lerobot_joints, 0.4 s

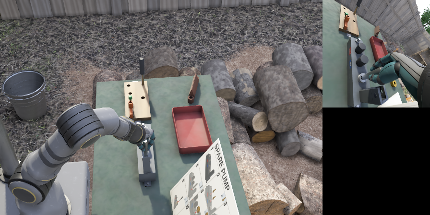R joints 19 33 58 131 64 -17 -87, 370 263 119, -1 1 -100, 71 70 0, 8, tips 12 27 104, 20 48 105, 5 49 106. Torso joints 580. Base. Camera 351 -682 1194, 6 73 -68, 100 -9 -1
{"j1.pos": 18.6, "j2.pos": 33.0, "j3.pos": 57.8, "j4.pos": 130.9, "j5.pos": 64.3, "j6.pos": -17.5, "j7.pos": -87.2, "grip.pos": 10, "thumb_x.pos": 12.3, "thumb_y.pos": 27.1, "thumb_z.pos": 104.4, "index_x.pos": 20.4, "index_y.pos": 47.7, "index_z.pos": 105.3, "middle_x.pos": 5.1, "middle_y.pos": 48.6, "middle_z.pos": 105.7, "t1.pos": 580.5, "forward.pos": 0.0, "left.pos": 0.0, "turn_left.pos": 0.0}

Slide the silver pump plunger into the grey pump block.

{"j1.pos": 18.6, "j2.pos": 36.1, "j3.pos": 57.7, "j4.pos": 130.7, "j5.pos": 60.5, "j6.pos": -19.6, "j7.pos": -85.4, "grip.pos": 0, "thumb_x.pos": 12.6, "thumb_y.pos": 37.1, "thumb_z.pos": 101.4, "index_x.pos": 19.2, "index_y.pos": 42.5, "index_z.pos": 103.5, "middle_x.pos": 4.7, "middle_y.pos": 43.0, "middle_z.pos": 103.5, "t1.pos": 580.5, "forward.pos": 0.0, "left.pos": 0.1, "turn_left.pos": 0.0}
